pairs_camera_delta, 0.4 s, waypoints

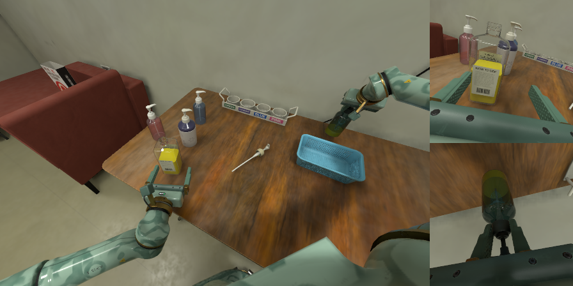R 559 -138 650, 30 17 94, -87 -36 34, 30. L -146 95 545, 6 -65 76, 100 6 -2, 104. Base. Head -20 48. Camera 555, 0 -67 -74

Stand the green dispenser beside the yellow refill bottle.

R: position x=-131 y=-9 z=-74 rotation rx=+0.1 ry=-8.6 rz=-9.4 grip=-6 | L: position x=+103 y=+10 z=+1 rotation rx=+0.0 ry=+1.2 rz=+0.6 | head pan=+0.2 tilt=+0.0
